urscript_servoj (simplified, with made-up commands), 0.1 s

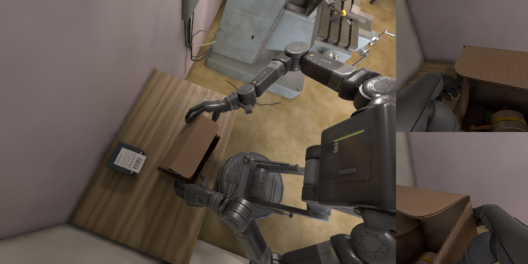R joints 58 43 -76 107 11 -28 101, 529 -23 185, 24 71 -67, 93 4 38, 96, tips 15 -12 122, 21 106 124, 4 106 125, -12 107 122, -28 105 102. L joints 22 33 -17 122 25 -77 67, 499 186 183, 29 -50 -82, -91 -40 -7, 72, tips 15 -3 124, 21 -90 125, 4 -90 125, -12 -91 122, -28 -92 108. Torso joints 335. Base. Camera 520 256 869, 1 -34 -94, -95 -30 10
right: servoj([1.0186, 0.7522, -1.3310, 1.8750, 0.1876, -0.4952, 1.7640])
right: rq_move(0)
right: set_thumb([0.015, -0.012, 0.122])
right: set_index([0.021, 0.106, 0.124])
right: set_middle([0.004, 0.106, 0.125])
right: set_ring([-0.012, 0.107, 0.122])
right: set_little([-0.028, 0.105, 0.102])
left: servoj([0.3771, 0.5686, -0.2907, 2.1279, 0.4431, -1.3378, 1.1721])
left: rq_move(64)
left: set_thumb([0.015, -0.003, 0.124])
left: set_index([0.021, -0.090, 0.125])
left: set_middle([0.004, -0.090, 0.125])
left: set_ring([-0.012, -0.091, 0.122])
left: set_little([-0.028, -0.092, 0.108])
set_torso([0.335])
set_base([0.000, 0.000, 0.0000])

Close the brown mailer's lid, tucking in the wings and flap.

right: servoj([0.9708, 0.7656, -1.3171, 1.8916, 0.1263, -0.4564, 1.7551])
right: set_thumb([0.016, -0.016, 0.120])
right: set_index([0.021, 0.105, 0.124])
right: set_ring([-0.013, 0.106, 0.122])
left: servoj([0.3091, 0.6071, -0.2820, 2.1444, 0.4426, -1.2520, 1.1243])
left: rq_move(66)
left: set_thumb([0.015, -0.004, 0.124])
left: set_index([0.022, -0.088, 0.125])
left: set_ring([-0.012, -0.090, 0.122])
left: set_little([-0.028, -0.093, 0.108])
